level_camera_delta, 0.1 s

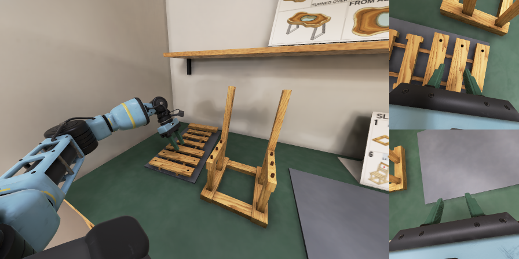R 375 285 -4, 25 82 51, 89 1 -46, 52. L -75 345 535, 43 88 -18, -38 0 -92, 45. Base. Head 43 26. Camera 434, 0 44 90, 100 0 0

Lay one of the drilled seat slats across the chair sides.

R500500500 L497501501500500500513 E499500
